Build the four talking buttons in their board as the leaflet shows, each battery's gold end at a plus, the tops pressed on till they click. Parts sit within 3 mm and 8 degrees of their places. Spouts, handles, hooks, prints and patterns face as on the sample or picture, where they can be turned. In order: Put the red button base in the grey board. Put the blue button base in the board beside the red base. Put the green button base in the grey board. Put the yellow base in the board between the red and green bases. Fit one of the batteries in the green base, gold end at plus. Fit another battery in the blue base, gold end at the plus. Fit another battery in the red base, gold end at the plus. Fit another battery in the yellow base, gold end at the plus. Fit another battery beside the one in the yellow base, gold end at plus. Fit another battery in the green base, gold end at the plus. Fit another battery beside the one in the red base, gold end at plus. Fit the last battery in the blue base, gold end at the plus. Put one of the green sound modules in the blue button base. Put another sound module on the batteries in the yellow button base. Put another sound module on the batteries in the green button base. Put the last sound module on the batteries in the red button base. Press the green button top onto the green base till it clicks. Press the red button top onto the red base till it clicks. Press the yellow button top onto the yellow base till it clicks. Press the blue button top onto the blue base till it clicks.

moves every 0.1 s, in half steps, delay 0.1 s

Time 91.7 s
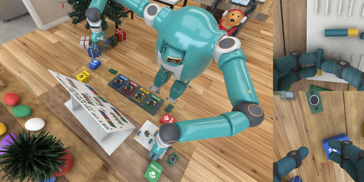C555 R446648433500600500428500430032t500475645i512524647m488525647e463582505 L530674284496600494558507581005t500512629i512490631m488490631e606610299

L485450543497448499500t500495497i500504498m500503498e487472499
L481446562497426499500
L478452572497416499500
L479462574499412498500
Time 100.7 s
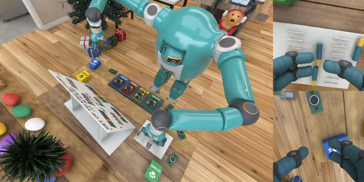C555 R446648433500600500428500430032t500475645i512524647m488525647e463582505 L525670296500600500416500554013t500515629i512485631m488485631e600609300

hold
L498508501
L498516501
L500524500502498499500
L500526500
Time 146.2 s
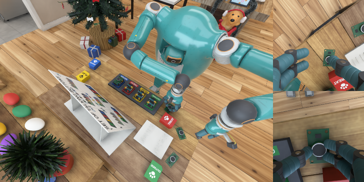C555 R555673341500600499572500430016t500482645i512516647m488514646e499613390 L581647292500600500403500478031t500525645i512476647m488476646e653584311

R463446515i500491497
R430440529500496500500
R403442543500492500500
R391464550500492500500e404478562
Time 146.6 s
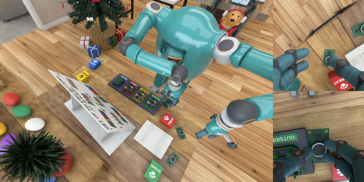C555 R544661346500600500573500432016t500482645i512516647m488514646e485607396 L581647292499600500403499478031t500525645i512476647m488476646e653584311

R389488551501492502500
R388500549501492502500
R396502546502492499500
R421502535502494499500
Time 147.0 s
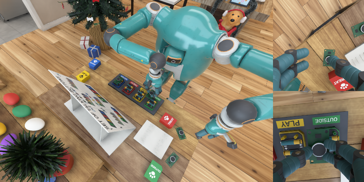C555 R520658357500600499577499437016t500482645i512516647m488514646e467606413 L581647292499600500403500478031t500525645i512476647m488476646e653584311

R450500521
R480500509
R494500502501500502500
hold
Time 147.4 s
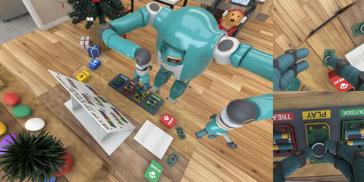C555 R511658362500600500579500438016t500482645i512516647m488514646e463607418 L581647292500600500403500478031t500525645i512476647m488476646e653584311

hold
R498514496
R498528496
R499532498
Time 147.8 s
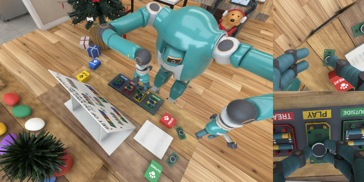C555 R511660361500600500579500438016t500482645i512516647m488514646e463608418 L581647292500600500403500478031t500525645i512476647m488476646e653584311

R499526498
R500520500
R502514499
R502512499
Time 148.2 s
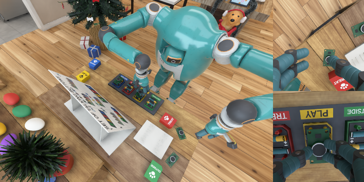C555 R511665361500600500579500438016t500482645i512516647m488514646e464611418 L581647292500600500403500478031t500525645i512476647m488476646e653584311

R500512500
hold
hold
hold
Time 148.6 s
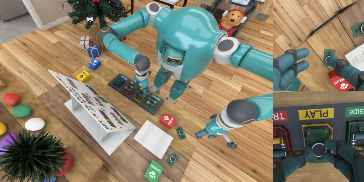C555 R511667361500600500579500438016t500482645i512516646m488514646e464611418 L581647292500600500403500478031t500525645i512476647m488476646e653584311

R500500500t500505499i500495499m500496499 L490512508
R500498500t500501500i500499500m500499500 L479526522
R500496500t500499500i500502500m500502500 L457548542e467526477
R500494500t500498500i500503500m500503500 L443566554
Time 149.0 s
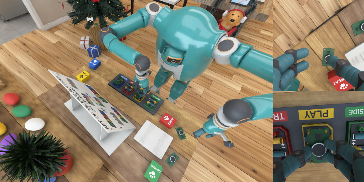C555 R511667361500600500579500438018t500481646i512517647m488515646e464611418 L577651295500600500403500478031t500525645i512476647m488476646e650587308

R500490500t500497500i500504500m500504500 L450574547
R496484502 L472576531
R483472507m500504500 L486554514
R465462515 L498534505
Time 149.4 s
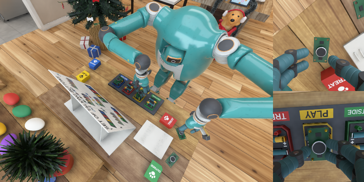C555 R509663362500600500579500438025t500478646i512521647m488519646e463609419 L569667304500600500402500478031t500525645i512476647m488476646e643596304

R432452529 L500514500
R402448541t500497499i500503499m500504500
R390448548t500489499i500511499m500512500e457462589
R390454548500498500500t500484500i500517500m500517500e464464589
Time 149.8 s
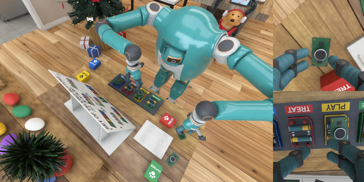C555 R491652370500600500579500438034t500474645i512525646m488525647e455602434 L568669304500600500402500478031t500525645i512476647m488476646e642597304

R389472546t500487500e472476588
R389492546i500508500
R388498547
R390502548
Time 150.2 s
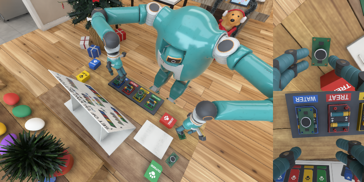C555 R470648379501600500579499439059t500462645i512538647m488538646e450599453 L568669304500600500402500478031t500525645i512476647m488476646e643597304

R389500546
R389500546
R389500546
R389502546
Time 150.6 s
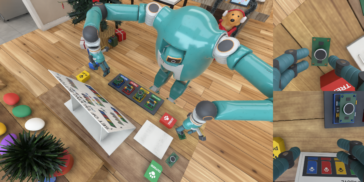C555 R446648390501600500579499439060t500461645i512538646m488538646e449598465 L568669304500600500402500478031t500525645i512476647m488476646e643597304

R389502546e502490530
R395500544e502490521
R421498533
R452500520
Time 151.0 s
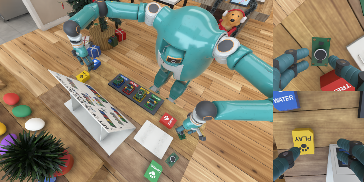C555 R423648400501600500579499439060t500461645i512538646m488538646e450596469 L568669304500600500402500478031t500525645i512476647m488476646e643597304

R480502509
R494500502
hold
hold
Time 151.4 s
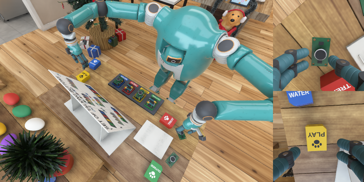C555 R418648402500600500579500439060t500461645i512538646m488538646e450597469 L569669304500600500402500478031t500525645i512476647m488476646e643597304

Rt500496500i500504500m500504500 L494508502
Rt500494500i500506500m500506500 L491518504500502500500
L491524504
L494526502t500498500i500503500m500503500
L498522501t500497499i500503499m500502500
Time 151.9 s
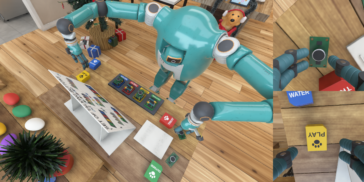C555 R418648402500600500579500439070t500456645i512543647m488543646e450597469 L567673305500600500402500479031t500524645i512476647m488476646e641600303

L500516500t500497500i500504500m500502500
L500512500t500495500i500505500m500504500
hold
L500504500t500496500i500505500m500504500
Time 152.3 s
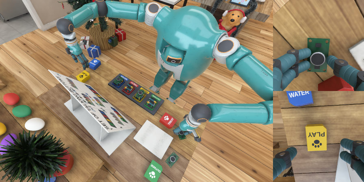C555 R419648402500600500579500439071t500455645i512544646m488544646e450597469 L567676305500600500402500479022t500520646i512482647m488480647e640601303

Lt500499500i500501500m500500501
Lt500495498i500503499m500503499
Lt500494497i500504498m500504498
L500502500t500493497i500505498m500505498
R500500500 L500496500i500506498m500506498
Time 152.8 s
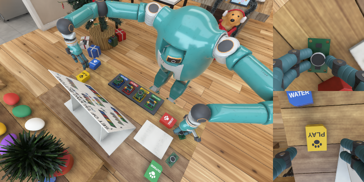C555 R419649402500600500579500439071t500455645i512544646m488544646e450597469 L567676305500600500402500479021t500519645i512482646m488480647e640601303

L500488500t500492498m500507498
L500472500i500506499m500508498
L500460500t500491497m500509497
L500452500t500491497i500508498
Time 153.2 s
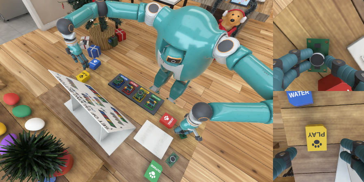C555 R419648402500600500579500439071t500455645i512544646m488544646e450597469 L567671305500600500402500479017t500517645i512483646m488482646e641599303

L498444501t500491497i500509497m500506498
L488440512502506499500
L474440526500516500500
L453464552500530500500m500505499e450504484
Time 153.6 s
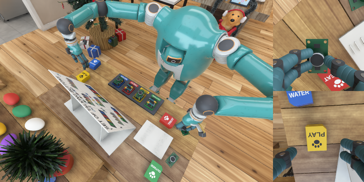C555 R419648402500600500579500439071t500455645i512544646m488544646e450597469 L564658308500600500401500484016t500517645i512483646m488483646e639595303

L431488574502542499500e421522477
L422500583502548499500
L420500583501550502500
L421502585501550502500
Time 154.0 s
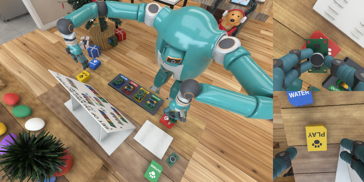C555 R419648402500600500579500439071t500455645i512544646m488544646e449597469 L547657327500600500403500523017t500516645i512483646m488482646e620601299

L421500585501550502500
L423500585500548500500
L426500581500546500500
L445500560501536502500
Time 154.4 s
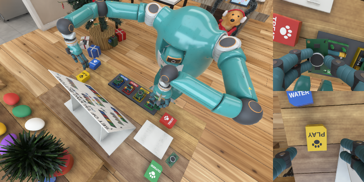C555 R419649402500600500579500439071t500455645i512544646m488544646e449597469 L532657343500600500415500553017t500516645i512483646m488482646e595607301

L468500537501522502500
L485500517503510501500
hold
hold
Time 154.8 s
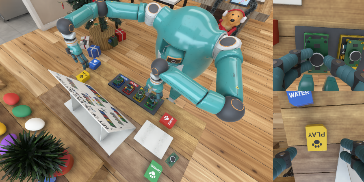C555 R419648402500600500579500439071t500455645i512544646m488544646e449597469 L528657348500600501421499562017t500517645i512483646m488482646e588608303

hold
L505504502500504500500
L510508502498510501500
L510518502498510501500
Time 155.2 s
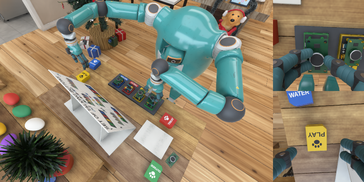C555 R419649402500600500579500439071t500455645i512544646m488544646e449597469 L529658348499600500423499564017t500517645i512483646m488482646e589608303

L507526501500506500500
L503526501
L500522500
L500520500
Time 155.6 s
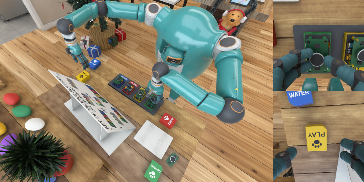C555 R419649402500600500579500439071t500455645i512544646m488544646e449597469 L530663348500600500425499566017t500516645i512483646m488482646e590611303

L500516500
L500514500
L500512500
hold
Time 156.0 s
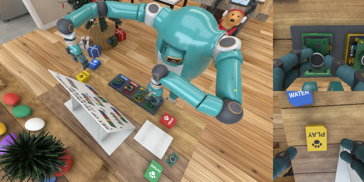C555 R419648402500600500579500439071t500455645i512544646m488544646e449597469 L530666348499600500425499566017t500517645i512484646m488483646e590613303

hold
L500500500499500498500t500495499i500504499m500502500
Lt500499500i500500501m500500501
L500498500t500501500i500498500m500498500
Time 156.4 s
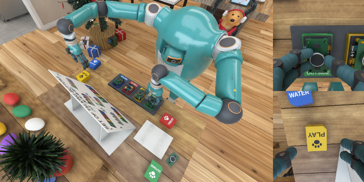C555 R419649402500600500579500439071t500455645i512544646m488544646e449597469 L530666348500600500425500566018t500518645i512483646m488482646e590613303

L500494500t500502500i500497500m500497500
L499490498t500502499
L500484496m500498500
L506480482500502500500t500502500i500499500m500499500
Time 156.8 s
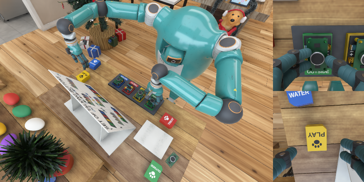C555 R419649402500600500579500439071t500455645i512544646m488544646e449597469 L530663348500600500425500566023t500520645i512480646m488479647e590611303

L512480460t500504501i500497500m500497500
L520488424500504500500t500504501i500497500e558476484
L529496393500506500500i500497500
L535500377500508500500
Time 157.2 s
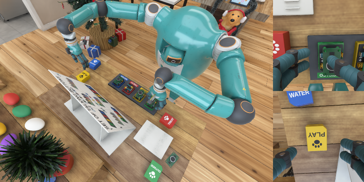C555 R419648402500600500579500439071t500455645i512544646m488544646e450597469 L535661330500600500428500569029t500524646i512477646m488477647e601607300

L536502374498508501500t500501500
L534502375498506501500
L535500377498506501500
L535500377499508498500
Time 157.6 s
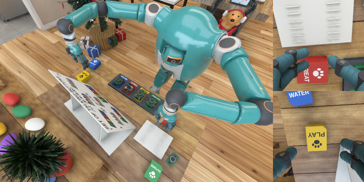C555 R419649402500600500579500439071t500455645i512544646m488544646e450597469 L542661303500600500431499572031t500524646i512477646m488477647e616604299

L535504377499508498500
L535518377498508501500
L534532384498506501500
L527540410497504499500
